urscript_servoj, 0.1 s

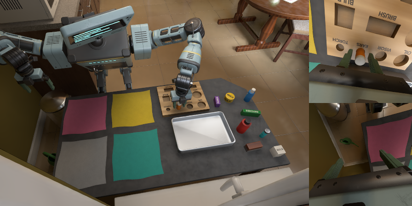R joints 33 119 33 128 -52 89 -132, 369 -320 212, 0 0 -100, 0 100 0, 110. L joints 7 120 21 110 110 -68 30, 488 417 52, 1 -1 -100, -1 100 -1, 47. Torso joints 197. Base. Camera 1065 190 925, -58 8 -81, 16 99 -1
servoj([0.5806, 2.0827, 0.5674, 2.2421, -0.9092, 1.5613, -2.2957]) # right
rq_move(0) # right
servoj([0.1263, 2.0869, 0.3599, 1.9146, 1.9171, -1.1839, 0.5181]) # left
rq_move(145) # left
set_torso([0.197])
set_base([0.000, 0.000, 0.0000])

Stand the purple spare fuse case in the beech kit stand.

servoj([0.1333, 2.0868, 0.3612, 1.9139, 1.9213, -1.1912, 0.5166]) # left
